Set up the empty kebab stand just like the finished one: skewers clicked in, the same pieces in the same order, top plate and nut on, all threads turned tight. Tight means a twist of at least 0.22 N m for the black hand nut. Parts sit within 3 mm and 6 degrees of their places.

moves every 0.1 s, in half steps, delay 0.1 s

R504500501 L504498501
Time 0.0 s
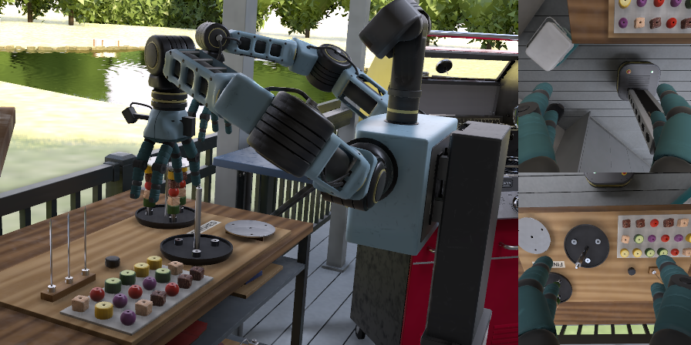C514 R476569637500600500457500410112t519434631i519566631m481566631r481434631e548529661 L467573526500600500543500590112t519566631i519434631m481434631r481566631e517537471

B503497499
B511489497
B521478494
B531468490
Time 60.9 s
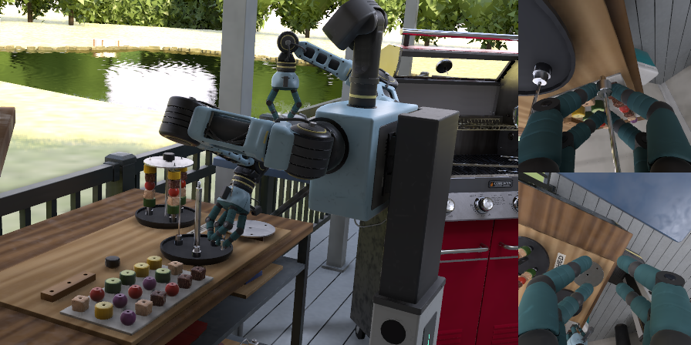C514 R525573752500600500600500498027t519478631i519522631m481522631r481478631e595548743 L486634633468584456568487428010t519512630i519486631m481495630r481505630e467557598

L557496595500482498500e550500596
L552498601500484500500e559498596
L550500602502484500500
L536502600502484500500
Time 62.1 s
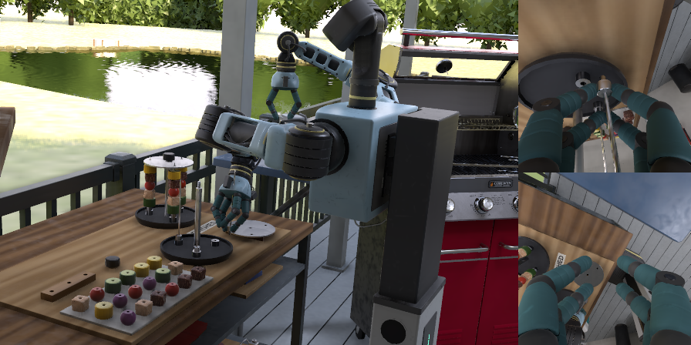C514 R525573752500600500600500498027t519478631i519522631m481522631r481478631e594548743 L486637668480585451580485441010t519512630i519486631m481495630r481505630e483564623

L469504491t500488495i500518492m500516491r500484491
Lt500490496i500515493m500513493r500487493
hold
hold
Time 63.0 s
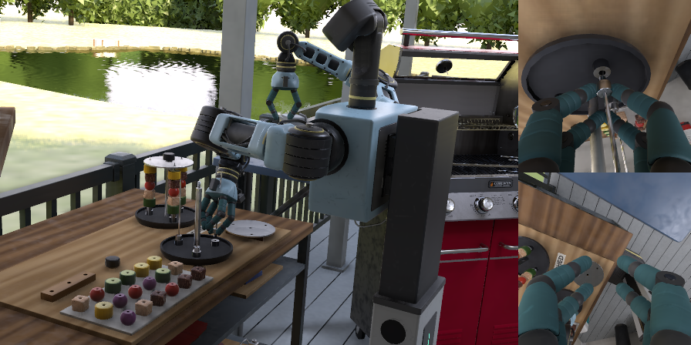C514 R525573752500600500600500498027t519478631i519522631m481522631r481478631e594548743 L479639667478585452578486439011t519513630i519486631m481494630r481505630e481565622

L501512496
L503512496
L503512496
L502510498
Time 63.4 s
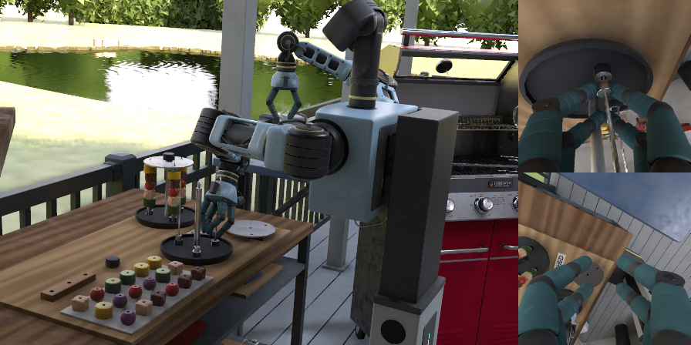C514 R525573752500600500600500498027t519478631i519522631m481522631r481478631e594548743 L479641666478585452578486439011t519513630i519486631m481494630r481505630e481566622

L500498498t500489496i500518493m500515492r500485492
Lt500488495i500519492m500516491r500484491
hold
hold
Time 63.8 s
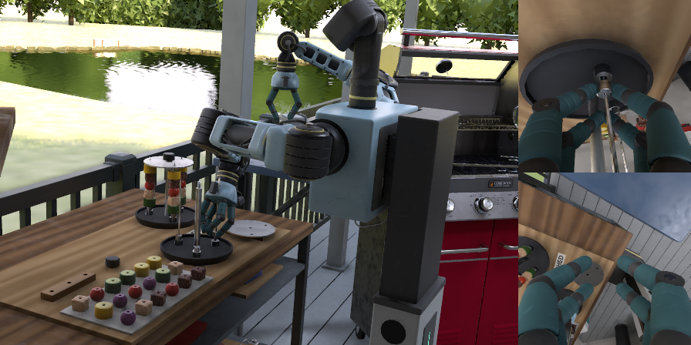C514 R525573752500600500600500498027t519478631i519522631m481522631r481478631e594548743 L479641667478585452578486439011t518513630i519486630m481495630r481505630e482566622

hold
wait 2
L503498494
hold
L503500494t500493497i500512496m500510495r500490495
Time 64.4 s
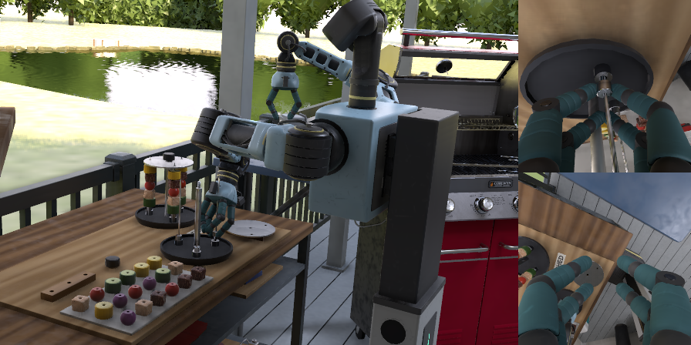C514 R525573752500600500600500498027t519478631i519522631m481522631r481478631e594548743 L479641667478585452578486439010t518512630i519486630m481495630r481505630e481566622

L503502496t500494498i500509497m500508496r500492496
L503506496
L503508496i500510496
L501510496t500492497i500513495m500510495r500490495
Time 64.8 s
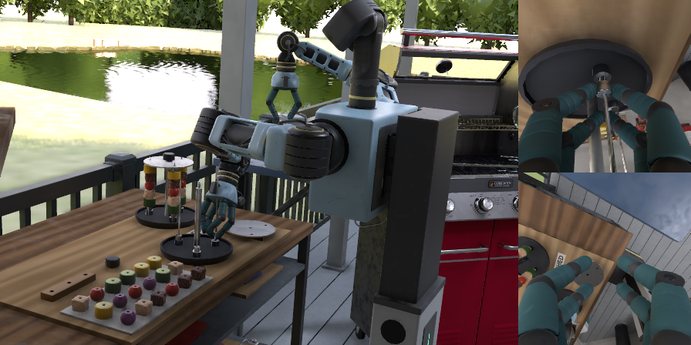C514 R525573752500600500600500498027t519478631i519522631m481522631r481478631e594548743 L479641666478585452578486439011t518513630i519485631m481494630r481506630e481566622

L500498498t500490496i500516493m500514493r500486493
Li500516494
L502496498i500515494
hold
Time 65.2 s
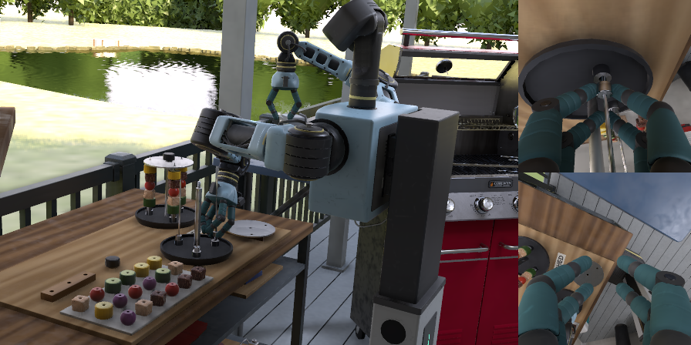C514 R525573752500600500600500498027t519478631i519522631m481522631r481478631e594548743 L479641666478585452578486439011t518513630i519486630m481494630r481505630e481566622

hold
hold
L501498496t500494498i500509497m500508496r500492496
L501496496
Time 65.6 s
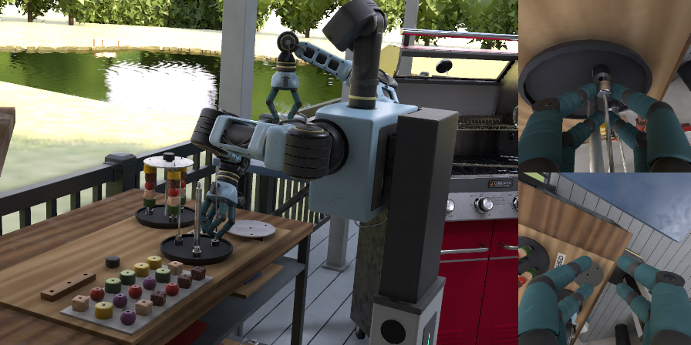C514 R525573752500600500600500498027t519478631i519522631m481522631r481478631e594548743 L479641666478585452578486439011t518513630i519486630m481494630r481505630e481566622

L501494496500500502500
L501494494501500508500i500510496
L503496494502500510500
L503498494
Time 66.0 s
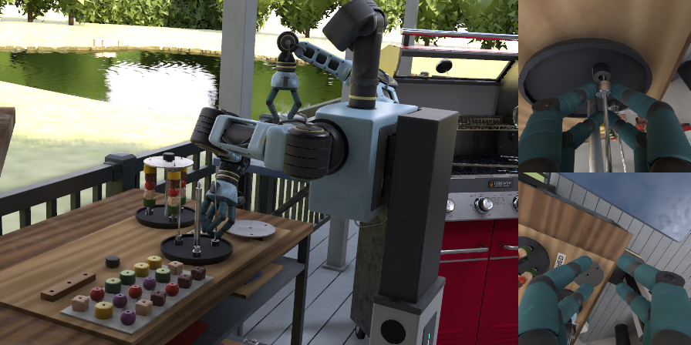C514 R525573752500600500600500498027t519478631i519522631m481522631r481478631e594548743 L479641666477585452578487439011t518513630i519485631m481494630r481506630e481565622

L503500496501500504500
L501502496
hold
L501502496
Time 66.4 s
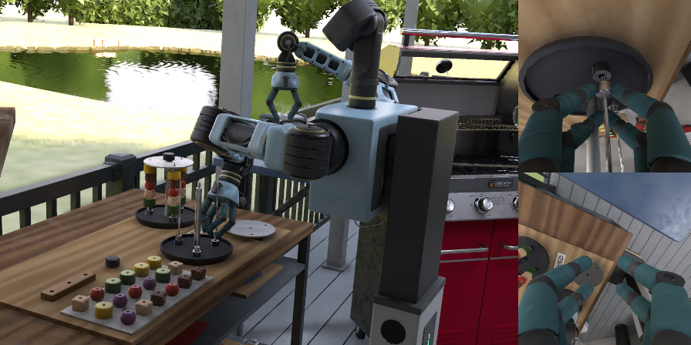C514 R525573752500600500600500498027t519478631i519522631m481522631r481478631e594548743 L479641666474584453579490439011t518513630i519486631m481494630r481506630e481565622

L501502496
hold
L502502498
L502504498
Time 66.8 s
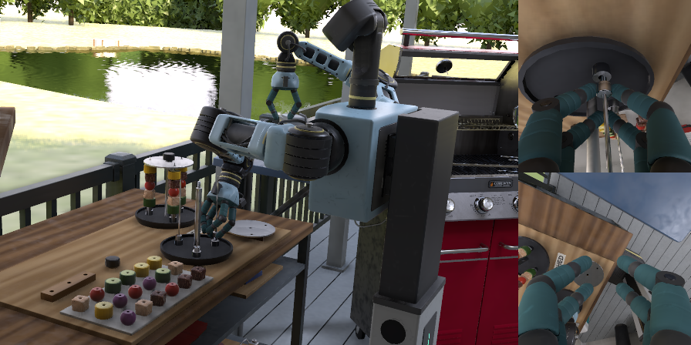C514 R525573752500600500600500498027t519478631i519522631m481522631r481478631e594548743 L479641666474584453579490439011t518513630i519486631m481494630r481506630e481565622

L502504498
L501506496t500493498i499512496m500509496r500491496
L503506496t500492497i499514494m500512494r500489494
L502498498t501491496i499517493m500514493r500486493
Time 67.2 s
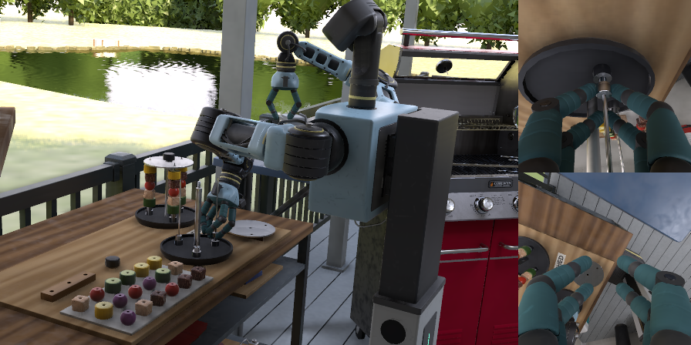C514 R525573752500600500600500498027t519478631i519522631m481522631r481478631e594548743 L479642666474584453579490439011t518512630i519485631m481494630r481506630e481565622

L502494498t501490496i499518493m500515493
Li499518493r500486493
Li499517493
Li499518492
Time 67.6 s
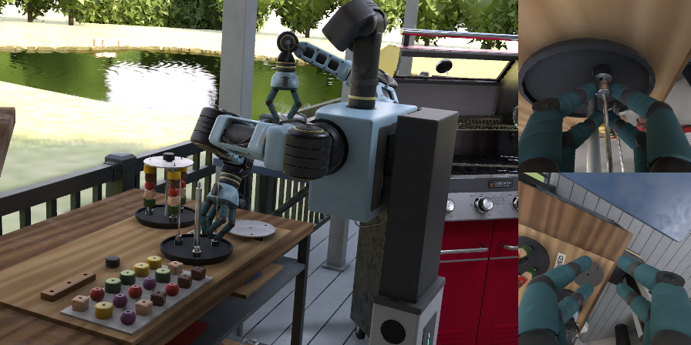C514 R525573752500600500600500498027t519478631i519522631m481522631r481478631e594548743 L479642666474584453579490439011t519512630i519485631m481495630r481506630e481565622

hold
Lt500489495i499520491m500516491r500483491
L502500498t500488494i499522489m500518489r500481489
L502502498t500487494i499523489m500519489r500480489
L502504498i499523489
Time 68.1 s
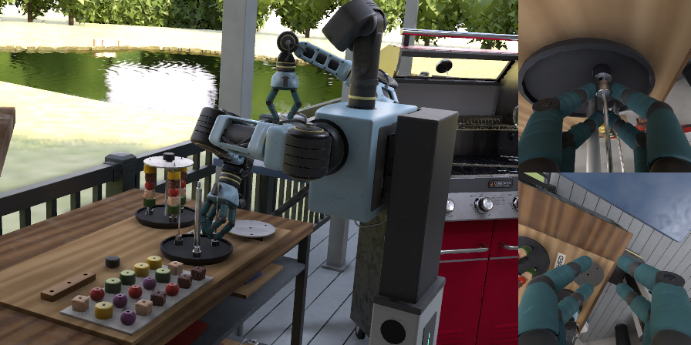C514 R525573752500600500600500498027t519478631i519522631m481522631r481478631e595548743 L479642666474584453579490439010t519512630i519486631m481495630r481505630e482565622

L504504499
L504506499
hold
L502504498
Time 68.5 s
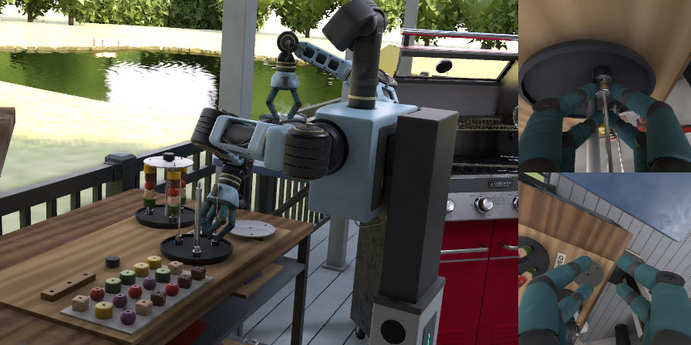C514 R525573752500600500600500498027t519478631i519522631m481522631r481478631e594548743 L479643666474584453579490439010t519512630i519486631m481495630r481505630e482566622

hold
hold
hold
L500498498
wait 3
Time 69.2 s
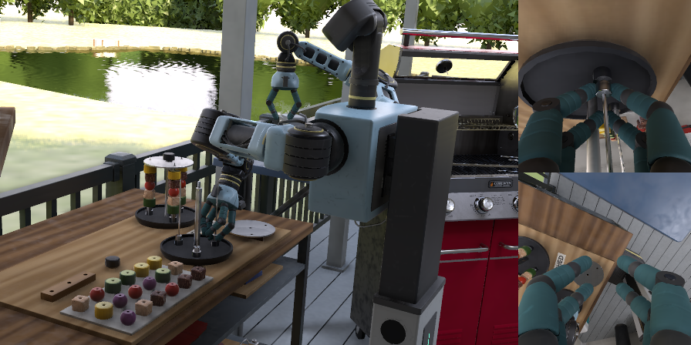C514 R525573752500600500600500498027t519478631i519522631m481522631r481478631e595548743 L479643666474584453579490439010t519512630i519486631m481495630r481505630e482566622

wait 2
Lm500518489r500481489
Lm500517489r500482489
Lt500489495i500521490m500516490r500484490
Lt500495498i500510496m500506496r500494496
Lt500501500i500499500m500497500r500503500
Lt500502500i500497500m500495501r500506501
Lt500504500i500496500m500493501r500507501
Li500497500m500495501
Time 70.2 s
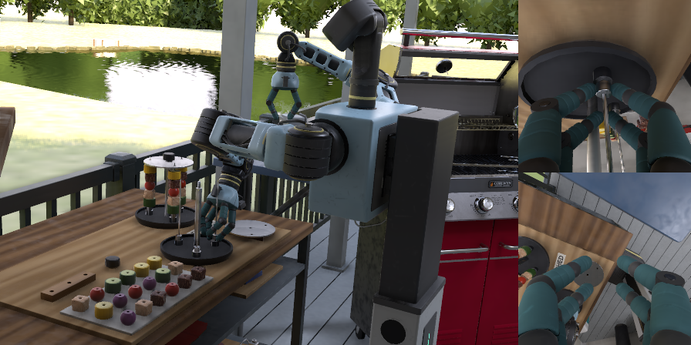C514 R525573752500600500600500498027t519478631i519522631m481522631r481478631e594548743 L479643666474584453579490439015t519514630i519483631m481491630r481509630e482566622

Lt500502500m500498500r500502500
Lt500500501i500501500m500494500r500505500
Lr500505500
L502494498502500502500t500500501
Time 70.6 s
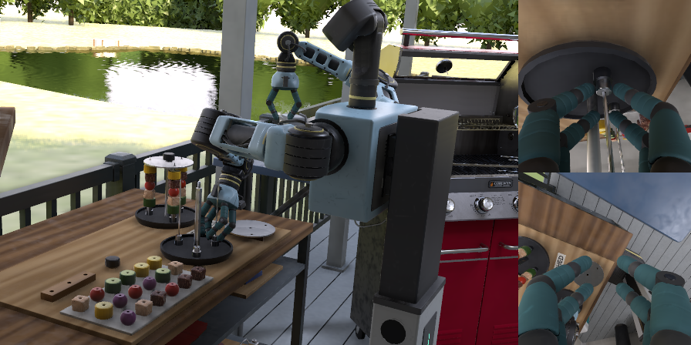C514 R525573752500600500600500498027t519478631i519522631m481522631r481478631e594548743 L479643666474584453579490439019t519517631i519482631m481486630r481514630e482566622

L504486499503502507500
L506478501506502511500m500499501r500501501
L508472501508502515500
L506476501508500513500
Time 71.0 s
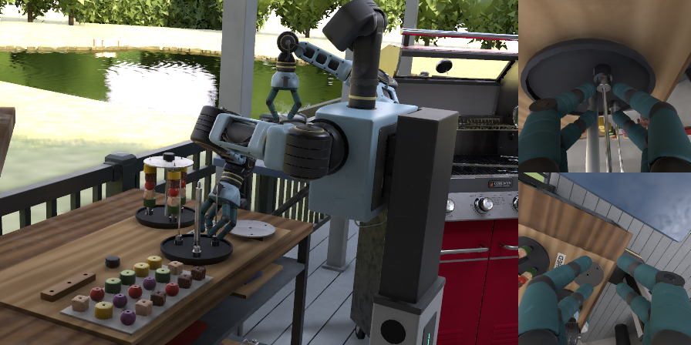C514 R525573752500600500600500498027t519478631i519522631m481522631r481478631e594548743 L479641666470584455578495438018t519517632i519483631m481482631r481518631e481565622

Lm500501500
hold
hold
L501498496
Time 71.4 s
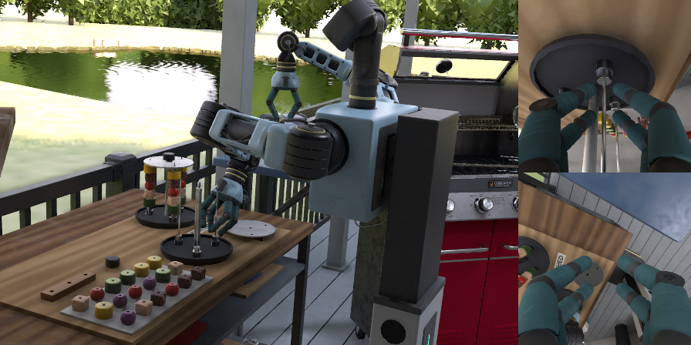C514 R525573752500600500600500498027t519478631i519522631m481522631r481478631e594548743 L480638667466584457579500438018t519517632i519483631m481483631r481518631e481562621

hold
hold
hold
hold
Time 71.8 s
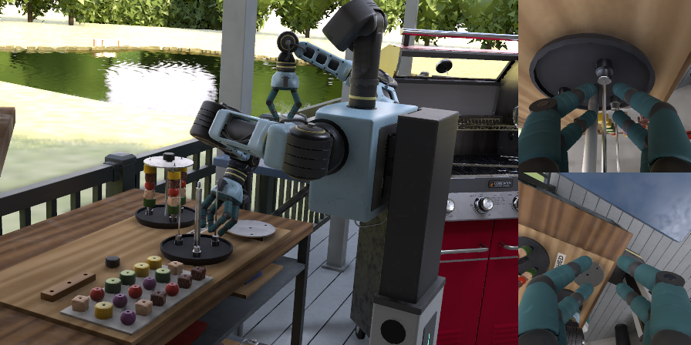C514 R525573752500600500600500498027t519478631i519522631m481522631r481478631e594548743 L480638666466584457579500438018t519517632i519483631m481483631r481518631e481562621

hold
hold
hold
hold
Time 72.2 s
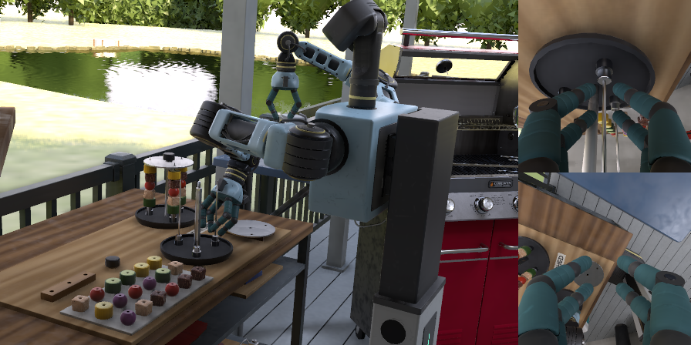C514 R525573752500600500600500498027t519478631i519522631m481522631r481478631e594548743 L480638666466584457579500438018t519517632i519483631m481483631r481518631e481562621

hold
hold
hold
L500500498t500494500i500505500m500505500r500494500
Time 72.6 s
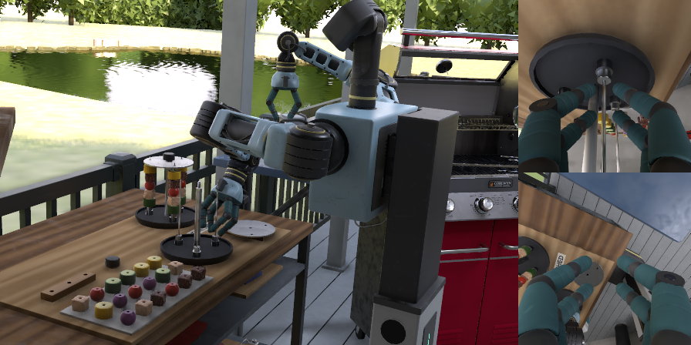C514 R525573752500600500600500498027t519478631i519522631m481522631r481478631e594548743 L480638666466584457579500438018t519517632i519483631m481483631r481518631e481562621

hold
L500498498t499494500i500505500m500505500r500494500
L500496498t499494500i500505500m500505500r500494500
Lt500494500i500505500m500505500r500494500
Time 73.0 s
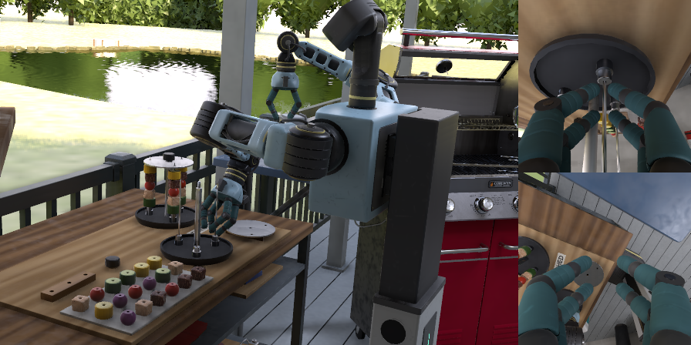C514 R525573752500600500600500498027t519478631i519522631m481522631r481478631e594548743 L480638667466584457579500438007t519510632i519488631m481488631r481512631e481562621

L500500498t500495500i500505500m500505500r500494500
L500506498t500498500i500501500m500505500r500495500
L501514496t500495498i500505498m500504498r500495498
L499518496t500489494i500514493m500512493r500488493
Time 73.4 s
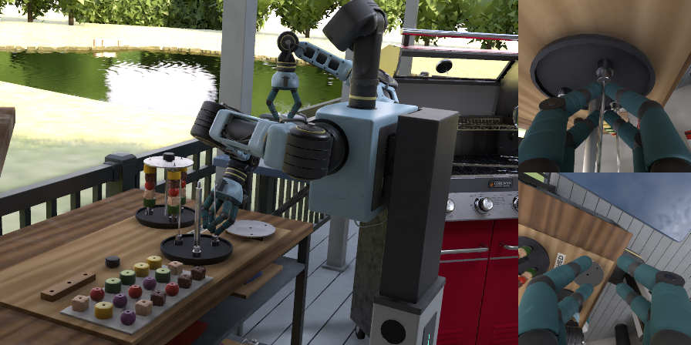C514 R525573752500600500600500498027t519478631i519522631m481522631r481478631e594548743 L480639667466584457579500438001t518507632i519490632m481492632r481506632e481562621

L499520496t500485492i500521489m500519489r500481488
L499522496t500484491i500522487m500520488r500480487
L497526495i500522488r500480488
hold
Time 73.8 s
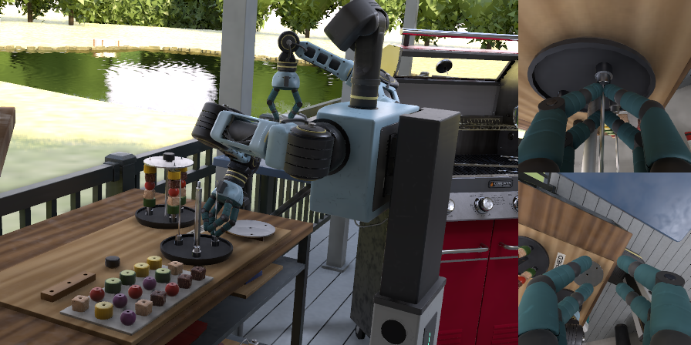C514 R525573752500600500600500498027t519478631i519522631m481522631r481478631e594548743 L480640666466584458579500438000t518506631i519491631m481494630r481504630e481563622

Lr500481489
hold
hold
L496512497t501487494i500519491m500516491r500484491
